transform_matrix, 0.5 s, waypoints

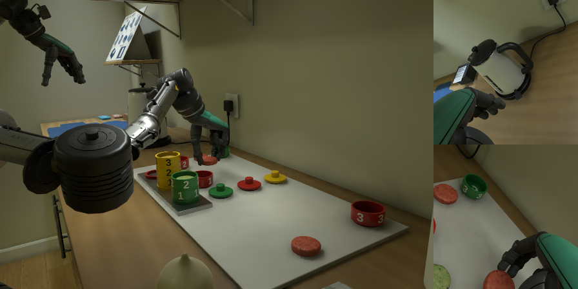R 533 -415 70, 0 -1 -100, 97 -22 0, 38, tips 15 19 124, 23 72 125, 6 73 125, -10 41 60, -22 40 54. L 453 21 272, 0 0 -100, -100 0 0, 96, tips 15 12 123, 21 -106 124, 4 -106 125, -13 -107 122, -28 -104 102. Base. Camera -148 -856 305, 83 51 -24, 51 -86 -4
right matrix: 0.224 0.975 0.000 0.533 0.975 -0.224 -0.011 -0.415 -0.011 0.002 -1.000 0.070; gripper: 0.038; thumb: 0.015 0.019 0.124; index: 0.023 0.072 0.125; middle: 0.006 0.073 0.125; ring: -0.010 0.041 0.060; little: -0.022 0.040 0.054
left matrix: 0.000 -1.000 -0.002 0.453 -1.000 0.000 -0.001 0.021 0.001 0.002 -1.000 0.272; gripper: 0.096; thumb: 0.015 0.012 0.123; index: 0.021 -0.106 0.124; middle: 0.004 -0.106 0.125; ring: -0.013 -0.107 0.122; little: -0.028 -0.104 0.102
base: 0.000 0.000 0.000

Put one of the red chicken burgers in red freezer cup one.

right matrix: 0.088 0.996 -0.008 0.492 0.996 -0.088 -0.012 -0.419 -0.013 -0.007 -1.000 0.065; gripper: 0.022; thumb: 0.016 0.025 0.124; index: 0.023 0.070 0.125; middle: 0.006 0.070 0.124; ring: -0.010 0.041 0.059; little: -0.021 0.040 0.054
left matrix: 0.000 -1.000 -0.001 0.452 -1.000 0.000 0.000 0.021 0.000 0.001 -1.000 0.272
